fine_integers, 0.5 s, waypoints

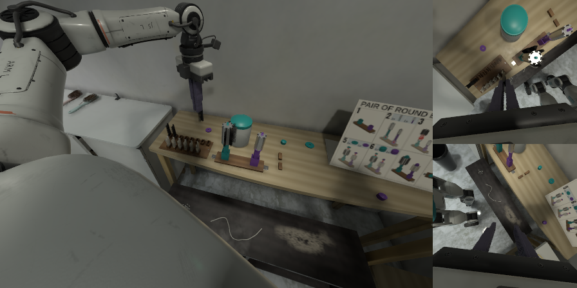R 443 -263 328, 9 28 -96, 95 -32 0, 51. L 480 409 268, 0 1 -100, -15 -99 -1, 6. Base. Head 38 46. Camera 134 49 576, 55 43 -72, 61 -79 0
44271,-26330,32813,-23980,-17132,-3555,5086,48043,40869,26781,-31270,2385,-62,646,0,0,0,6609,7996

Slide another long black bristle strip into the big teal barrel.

44268,-26349,32825,-23978,-17127,-3562,5086,48370,31896,29592,-30816,6008,77,46,0,-1,2,6585,8000
